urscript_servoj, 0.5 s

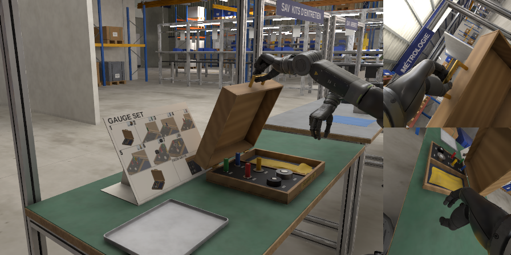R joints 95 22 -85 118 66 -66 43, 387 75 114, 0 1 -100, 53 85 1, 34, tips 15 22 124, 23 71 125, 6 72 125, -10 40 66, -21 39 60. L joints 103 77 -71 96 106 -33 -33, 589 372 374, 75 -12 -65, -48 57 -66, 0, tips 18 -43 122, 23 -61 124, 6 -49 123, -10 -41 57, -21 -41 51. Torso joints 216. Base. Camera 208 1539 473, 48 -85 -23, -87 -49 0
servoj([1.6622, 0.3823, -1.4800, 2.0682, 1.1602, -1.1482, 0.7463]) # right
rq_move(164) # right
set_thumb([0.015, 0.022, 0.124]) # right
set_index([0.023, 0.071, 0.125]) # right
set_middle([0.006, 0.072, 0.125]) # right
set_ring([-0.010, 0.040, 0.066]) # right
set_little([-0.021, 0.039, 0.060]) # right
servoj([1.8030, 1.3520, -1.2313, 1.6795, 1.8508, -0.5701, -0.5752]) # left
rq_move(255) # left
set_thumb([0.018, -0.043, 0.122]) # left
set_index([0.023, -0.061, 0.124]) # left
set_middle([0.006, -0.049, 0.123]) # left
set_ring([-0.010, -0.041, 0.057]) # left
set_little([-0.021, -0.041, 0.051]) # left
set_torso([0.216])
set_base([0.000, 0.000, 0.0000])

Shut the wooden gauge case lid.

servoj([1.6609, 0.3830, -1.4810, 2.0696, 1.1584, -1.1480, 0.7472]) # right
set_middle([0.007, 0.072, 0.125]) # right
servoj([1.7109, 1.7057, -1.2293, 1.9945, 2.0216, -0.5228, -0.6595]) # left
set_thumb([0.017, -0.057, 0.116]) # left
set_index([0.022, -0.058, 0.123]) # left
set_middle([0.006, -0.044, 0.121]) # left
set_ring([-0.010, -0.042, 0.056]) # left
set_little([-0.021, -0.042, 0.051]) # left
set_base([0.000, 0.000, -0.0003])
